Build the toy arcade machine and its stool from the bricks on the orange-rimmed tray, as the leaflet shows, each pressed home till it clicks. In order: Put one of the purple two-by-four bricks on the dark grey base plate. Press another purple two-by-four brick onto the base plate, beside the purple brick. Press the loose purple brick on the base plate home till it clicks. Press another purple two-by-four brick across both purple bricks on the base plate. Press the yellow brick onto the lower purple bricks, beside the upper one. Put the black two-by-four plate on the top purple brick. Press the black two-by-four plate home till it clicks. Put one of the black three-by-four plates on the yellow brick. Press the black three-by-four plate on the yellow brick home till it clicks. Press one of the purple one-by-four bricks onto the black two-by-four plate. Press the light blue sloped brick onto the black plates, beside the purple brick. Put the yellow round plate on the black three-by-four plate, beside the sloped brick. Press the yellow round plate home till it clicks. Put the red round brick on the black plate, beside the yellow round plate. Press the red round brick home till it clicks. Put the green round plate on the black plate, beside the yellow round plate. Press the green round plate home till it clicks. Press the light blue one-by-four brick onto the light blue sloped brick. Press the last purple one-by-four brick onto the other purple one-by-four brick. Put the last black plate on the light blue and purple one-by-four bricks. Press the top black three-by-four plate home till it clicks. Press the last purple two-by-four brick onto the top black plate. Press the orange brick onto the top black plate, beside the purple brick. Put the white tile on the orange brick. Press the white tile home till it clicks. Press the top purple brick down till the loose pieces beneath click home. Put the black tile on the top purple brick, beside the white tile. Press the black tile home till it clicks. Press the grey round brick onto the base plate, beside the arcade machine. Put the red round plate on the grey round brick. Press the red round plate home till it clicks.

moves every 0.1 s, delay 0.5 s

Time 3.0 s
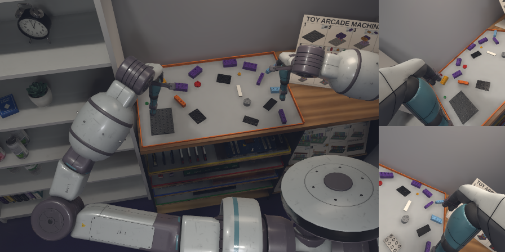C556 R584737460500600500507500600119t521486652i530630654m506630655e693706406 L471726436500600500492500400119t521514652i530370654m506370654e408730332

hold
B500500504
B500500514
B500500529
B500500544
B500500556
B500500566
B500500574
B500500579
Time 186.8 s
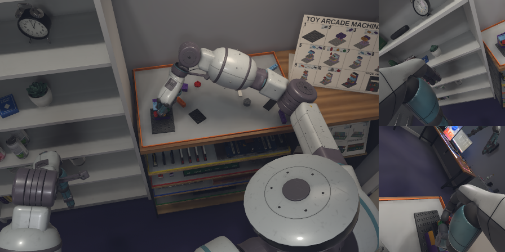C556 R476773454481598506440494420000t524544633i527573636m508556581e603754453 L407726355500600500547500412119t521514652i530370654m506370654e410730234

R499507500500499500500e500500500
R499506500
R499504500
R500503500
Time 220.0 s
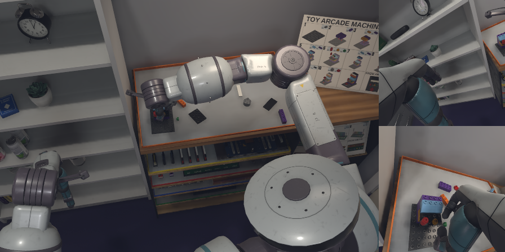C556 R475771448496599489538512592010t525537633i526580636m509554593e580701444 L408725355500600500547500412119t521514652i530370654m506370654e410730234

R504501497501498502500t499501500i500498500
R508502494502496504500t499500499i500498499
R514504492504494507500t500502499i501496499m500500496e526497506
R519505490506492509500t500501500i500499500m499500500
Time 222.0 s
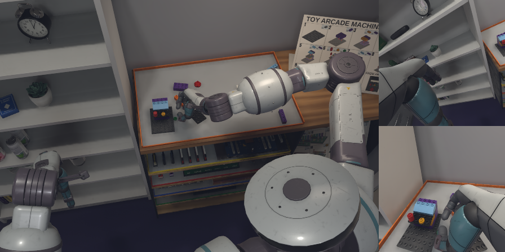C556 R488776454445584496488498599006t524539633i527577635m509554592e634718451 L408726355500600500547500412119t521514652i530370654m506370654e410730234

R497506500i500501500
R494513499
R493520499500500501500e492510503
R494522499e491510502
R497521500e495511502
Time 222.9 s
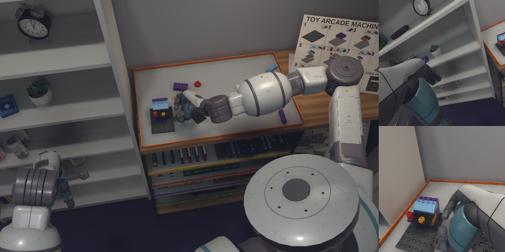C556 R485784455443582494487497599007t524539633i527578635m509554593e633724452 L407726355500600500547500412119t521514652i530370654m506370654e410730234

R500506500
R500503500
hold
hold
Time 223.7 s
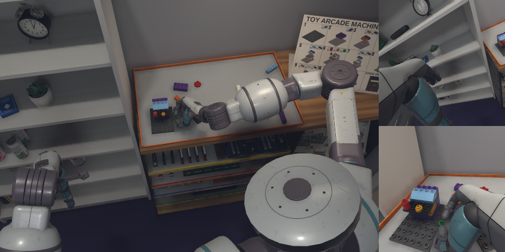C556 R485792455442582495487497599007t524539633i527578635m509554592e631728452 L407726355500600500547500412119t521514652i530370654m506370654e410730234

Rt500503500i501495500
Rt500499499i500499499
Rt500501498i500498498m500500497
Rm500499496
Rt501503499i501497499
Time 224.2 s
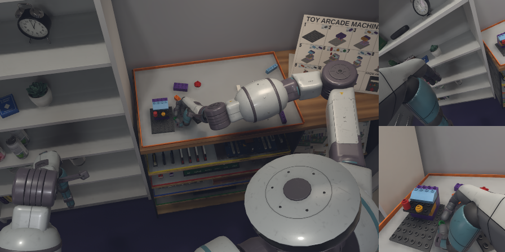C556 R485792455442582495487497599000t524543633i527574635m509554592e631728452 L407726355500600500547500412119t521514652i530370654m506370654e410730234

Rm500500496
Ri500497500m500500496
Rm500500496
Rm500500496
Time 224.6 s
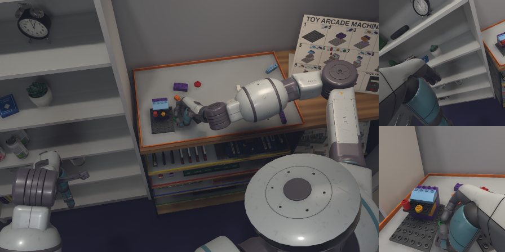C556 R485792455442582495487497599000t524543632i527572635m509554590e631728452 L407726355500600500547500412119t521514652i530370654m506370654e410730234

hold
hold
R500494500
R501487500501500499500
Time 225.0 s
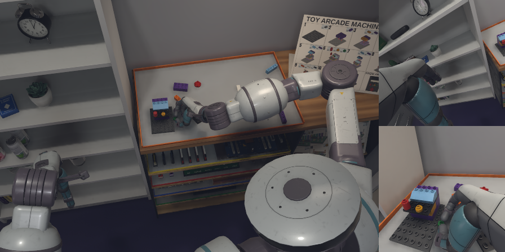C556 R485791455442582495487497599000t524543633i527572635m509554585e631728452 L408726355500600500547500412119t521514652i530370654m506370654e410730234

R504482503501500495500e498479498
R508484505502499490500
R512487507502498485500
R513493507503497483500
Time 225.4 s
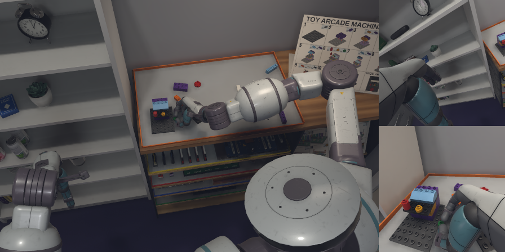C556 R485791455442582494487497599000t524543633i527572636m509554583e632728452 L407726355500600500547500412119t521514652i530370654m506370654e410730234

R514495509503497483500
R514497508503498483500e489475496
R514497508503498483500
R513498507504498483500
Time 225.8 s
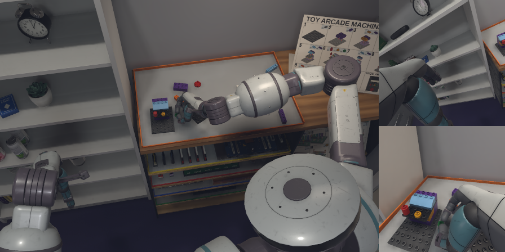C556 R488785456452588496485497599000t525543633i527572636m509554583e631719451 L407726355500600500547500412119t521514652i530370654m506370654e410730234

R513498508504498483500
R513498508504498483500
R514499508504498482500e484482496
R514499508504498482500e482481495
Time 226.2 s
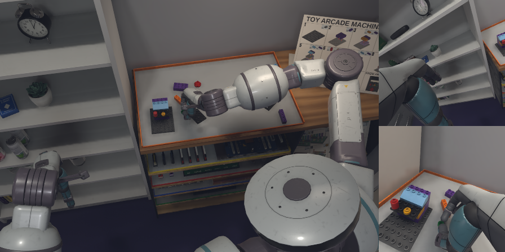C556 R495784460474597498481497598000t525543633i527572636m509554583e627710450 L408726355500600500547500412119t521514652i530370654m506370654e410730234

R513499508504497483500e484482495
R513499507505497483500t500503499i501496498m500501499
R513499507505498483500
R513500507505498483500e485496499
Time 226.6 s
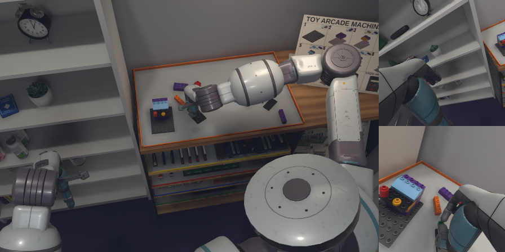C556 R502784463497600502477497597000t525543633i527572636m509554583e622704449 L407726355500600500547500412119t521514652i530370654m506370654e410730234

R513500507505498484500e487506502
R514502508505498484500
R514501508506498483500
R514501507506497483500
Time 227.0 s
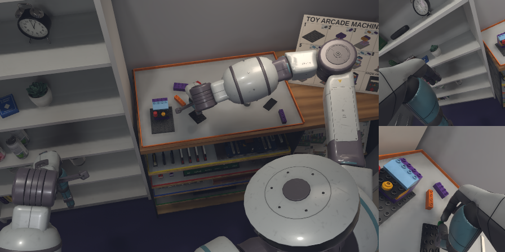C556 R508784466520598508473497596000t524543633i527572636m509555582e616698447 L408726355500600500547500412119t521514652i530370654m506370654e410730234

R514500506506497483500
R514500507506498484500
R513501507506498485500e483491495
R513503507506498486500e483492495
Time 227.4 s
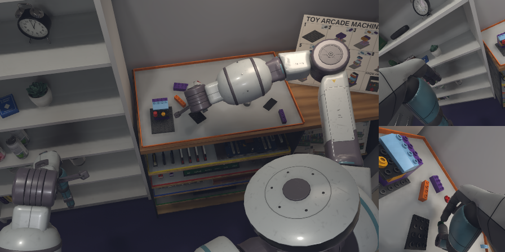C556 R515784470541590515470497595000t524543633i527572636m509555582e611698447 L408726355500600500547500412119t521514652i530370654m506370654e410730234

R511503506505498487500
R511503505505498488500
R509504504504498490500
R508505504503499491500
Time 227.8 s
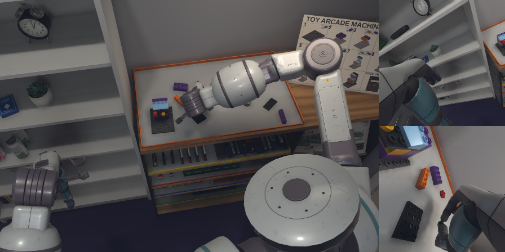C556 R521783473559577524466497594000t524543633i527572636m509555582e604695446 L407726355500600500547500412119t521514652i530370654m506370654e410730234

R506508503503499493500
R505509502502499495500
R503510501
R501508501501500499500
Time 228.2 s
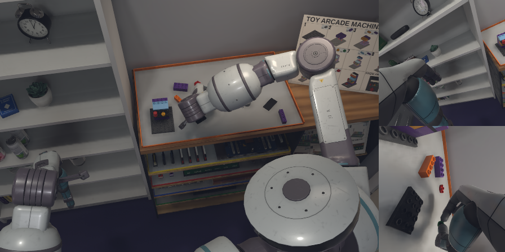C556 R526784475570565530463497593000t524543633i527572636m509555582e600694445 L407726355500600500547500412119t521514652i530370654m506370654e410730234

hold
R500502500
hold
hold
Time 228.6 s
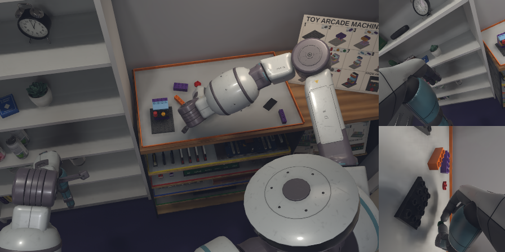C556 R529787476574559532461498592000t524543633i527572636m509555582e597695445 L407726355500600500547500412119t521514652i530370654m506370654e410730234

R500502500
R500504500e498498499
R500505500e497499499
R500503500
R499503499
R499503499
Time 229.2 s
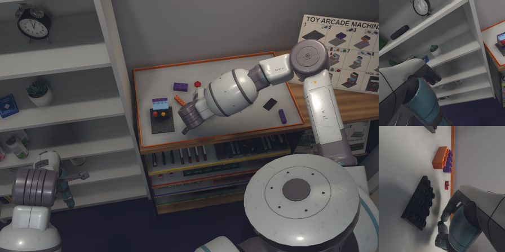C556 R529788476574558533461497592000t524543633i527572636m509555582e596696446 L407726355500600500547500412119t521514652i530370654m506370654e410730234

R498503499
R498502499
R497502498
R497502498
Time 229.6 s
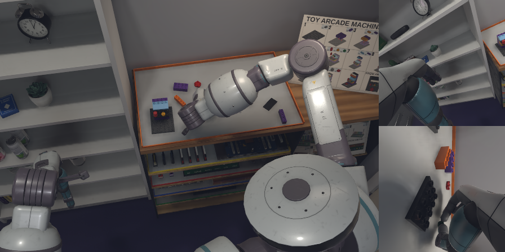C556 R528790476574558533461497592000t524543633i527572636m509555582e595696445 L407726355500600500547500412119t521514652i530370654m506370654e410730234

R497502498
R497502499
hold
R500502500
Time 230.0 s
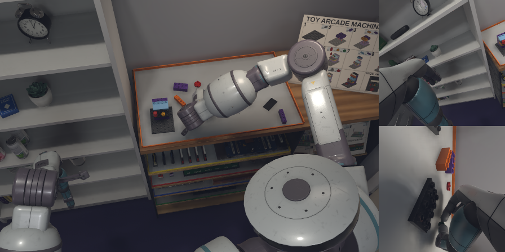C556 R528790476574558533462497592000t523543633i527572636m509555582e594697445 L408726355500600500547500412119t521514652i530370654m506370654e410730234

hold
hold
R500501500
R499501499
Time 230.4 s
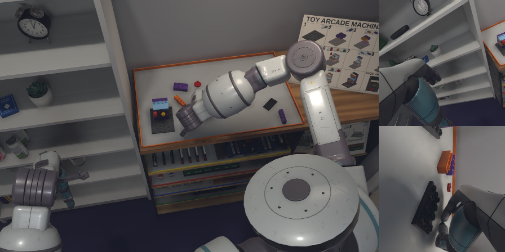C556 R526791475574558533461497592000t523543633i527572636m509555582e593697445 L407726355500600500547500412119t521514652i530370654m506370654e410730234

R498501499
R497501499
R497501499
R497502498t502503499i500498499
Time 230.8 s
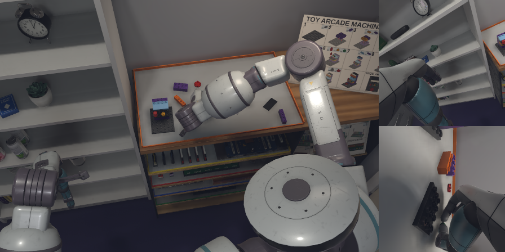C556 R526791475574558533461497592000t523543633i527572636m509555582e593697445 L407726355500600500547500412119t521514652i530370654m506370654e410730234

Rt502503499i500498499
Rt500502500i500499500m500500501
R499501500
Ri500498500
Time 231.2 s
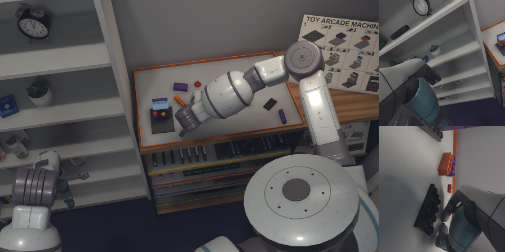C556 R525791474574558533462497592000t524543633i527571635m509555582e592698445 L407726355500600500547500412119t521514652i530370654m506370654e410730234

Rt500501500
Rt500501500i500497499m500500499
R499500500t500502500
R499499500t500500499i500499499m500500501
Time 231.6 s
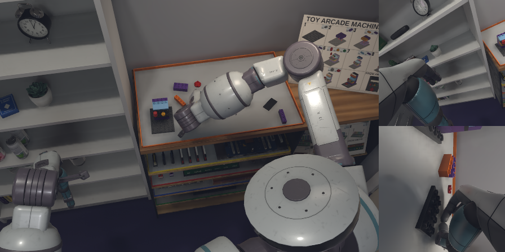C556 R525791474574558533462497592000t525546632i527570635m509555582e591698445 L408726355500600500547500412119t521514652i530370654m506370654e410730234

Rt500495500i500505500m500500503
Rt500490501i499511501m500501506
Rt499489501i498512501m500501506
Rt500492501m500500507
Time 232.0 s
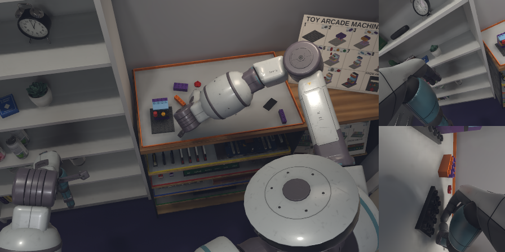C556 R525791474574558533462497592000t524547632i527569635m509555582e591698445 L408726355500600500547500412119t521514652i530370654m506370654e410730234

Rm500499506
hold
hold
R499497499
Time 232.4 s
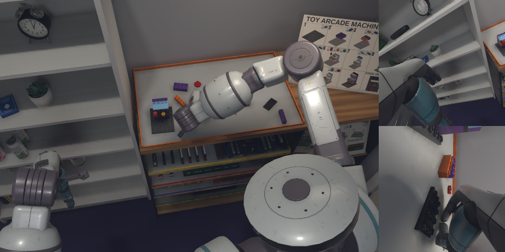C556 R524791474574558533461497592003t524542633i527575635m509555586e591698445 L407726355500600500547500412119t521514652i530370654m506370654e410730234

R496492498
R495485497499500502500
R497479498498501505500e510487497
R502477500496502509500
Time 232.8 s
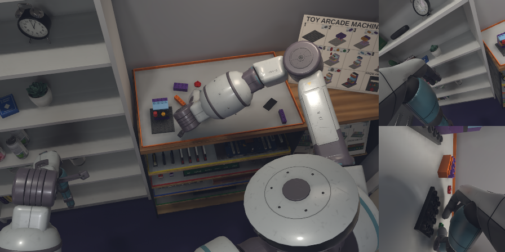C556 R524791474574558533461497592011t524536633i526581635m509555593e591698445 L407726355500600500547500412119t521514652i530370654m506370654e410730234

R504481502494503513500
R507487503493504516500
R507490504493504518500
R507491503493504518500e543503504
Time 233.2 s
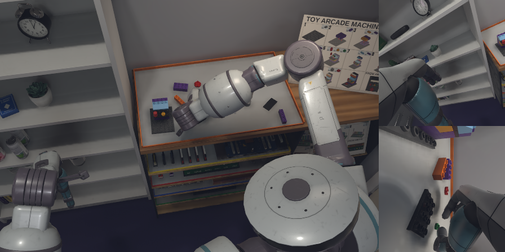C556 R523786473573561532462497592011t524536633i526581635m509555593e593695444 L407726355500600500547500412119t521514652i530370654m506370654e410730234

R507491503494504518500e541503502
R506491502494503518500
R507492502494503519500
R507492503494504519500
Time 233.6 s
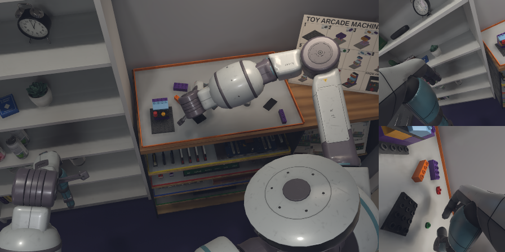C556 R524780474560577523467497594011t524536633i526581635m509555593e608694446 L408726355500600500547500412119t521514652i530370654m506370654e410730234

R508493503494504519500e545526503
R507493502495504518500e542530503
R508494502496503517500e539523499
R506494502497503515500
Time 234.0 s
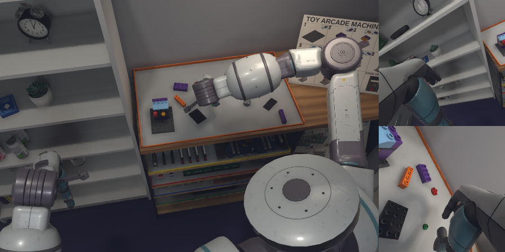C556 R526777474539591514472497596011t524536633i526581635m509555593e624696446 L407726355500600500547500412119t521514652i530370654m506370654e410730234

R505496501497502513500
R503497501497502510500
R503498501498501507500
R501498501499501504500
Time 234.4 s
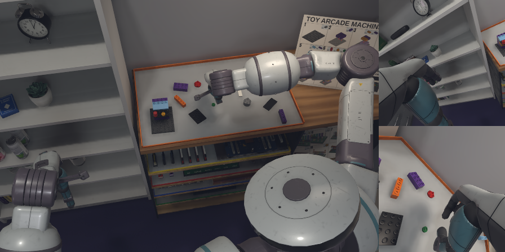C556 R527774475515599507477497597011t524536633i526581635m509555593e641705446 L408726355500600500547500412119t521514652i530370654m506370654e410730234

R501499500
R500500500
hold
hold
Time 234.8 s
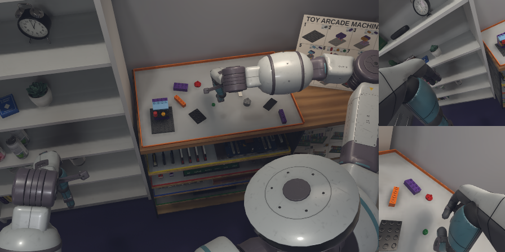C556 R528773475501600503480497598011t524536633i526581635m509555593e650709445 L408726355500600500547500412119t521514652i530370654m506370654e410730234

R500501500501503500500t500504500i501496500
R499502499501506500500t500502499i500498499m500500499
R499503498502510500500t500503499i501497499m500499496
R499503497502513500500t500501500i500499500m499500500e484494503
R499504497502513500500t500499500i500499500m500500501
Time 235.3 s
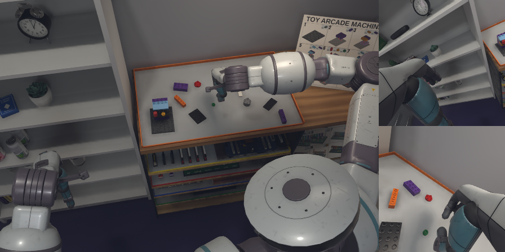C556 R529772475500600503481497598011t524536633i526581635m509555593e650710444 L407726355500600500547500412119t521514652i530370654m506370654e410730234

R498503498502511500500t500501500i500498500m500500498
R499502499502508499500t500501500i500499500m500500501
R499501499501506499500i500499500m500500501
Ri500501501
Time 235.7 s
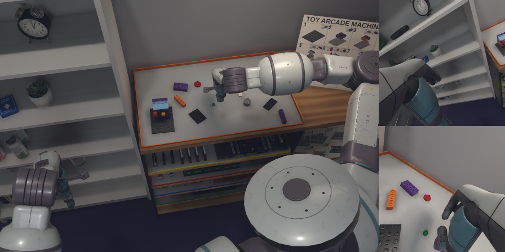C556 R529773475499600505491495599007t525539632i526578635m509554591e647709445 L407726355500600500547500412119t521514652i530370654m506370654e410730234

hold
hold
R499509500
R497517500
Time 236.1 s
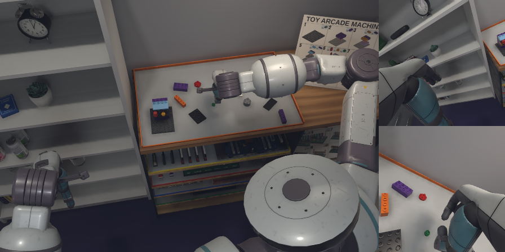C556 R528774474500600507505493600005t525539633i526576635m508554591e642708447 L407726355500600500547500412119t521514652i530370654m506370654e410730234

R496526500e493510504
R495527500e491510504
R497527500e495511504
R499524500e497510503
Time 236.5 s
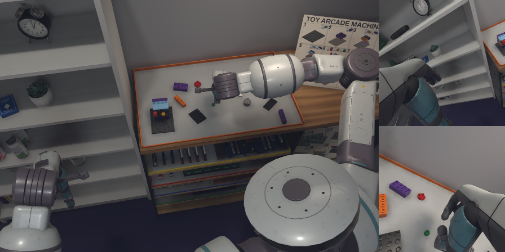C556 R528775474501600507507493599006t525540633i527577636m509554593e641708447 L408726355500600500547500412119t521514652i530370654m506370654e410730234

R500519500e497508502
R500516500e498508502
R500510500e498505501
R500507500e500504501
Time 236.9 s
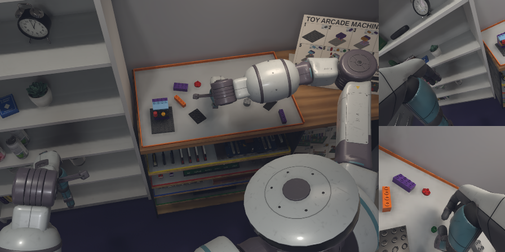C556 R526786474501600507507493600006t525540633i527577636m509554593e638713449 L407726355500600500547500412119t521514652i530370654m506370654e410730234

R500504500e498500500
Re499500500
hold
R500501500
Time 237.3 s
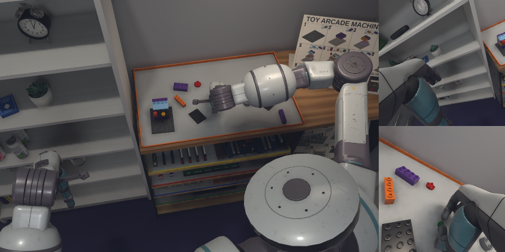C556 R526792474501600507507493599006t525540633i527577636m509554593e637715449 L407726355500600500547500412119t521514652i530370654m506370654e410730234

Rt500500501i500499500
Rt499503501i500496500
Rt499504501i500495500
Ri501495500
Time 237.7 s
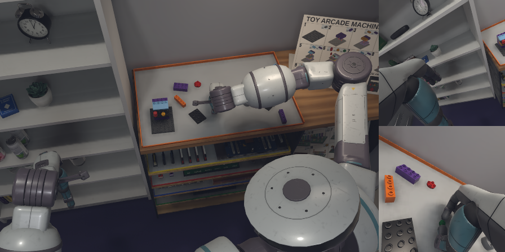C556 R526793474501600507507493599005t525540632i527577636m509554593e637716449 L407726355500600500547500412119t521514652i530370654m506370654e410730234

Rt500499500i500499500
Rt500500499i500498499m500500499
Rt501502498i501497498m500500496
Ri501497498
Rt501503499m500500496
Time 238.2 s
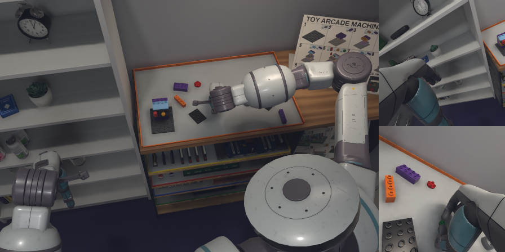C556 R526793474501600507507493599001t524542633i527574636m509554593e637716449 L407726355500600500547500412119t521514652i530370654m506370654e410730234

Ri500497499m500500496
Rm500500496
Rm500500496
hold
Rm500500497
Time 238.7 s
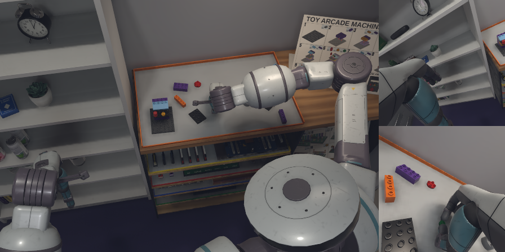C556 R526793474501600507507493599001t524542632i527572635m509554589e637716449 L407726355500600500547500412119t521514652i530370654m506370654e410730234

R500500500
R500497500m500501497
R500493500
R500490500
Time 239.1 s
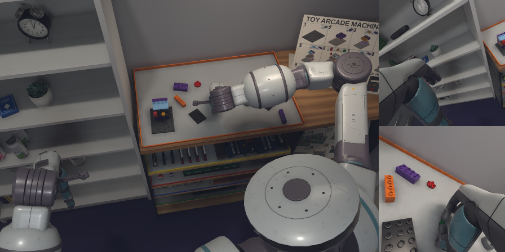C556 R526793474501600507507493599001t524542632i527572635m509554584e637716449 L407726355500600500547500412119t521514652i530370654m506370654e410730234

R500489500
R497489499500501500500
R493489497500502500500
R483488492500503500500e478489501
R472487487500505500500
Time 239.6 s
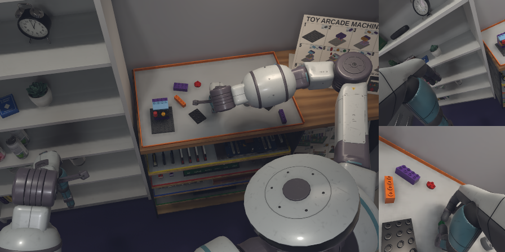C556 R526791474501600507507493600001t525542633i527572635m509555580e638715449 L407726355500600500547500412119t521514652i530370654m506370654e410730234

R460486481500508500500
R451485477500509500500e438491502
R447486475500510499500e430488498
R446486475500510499500e430488494
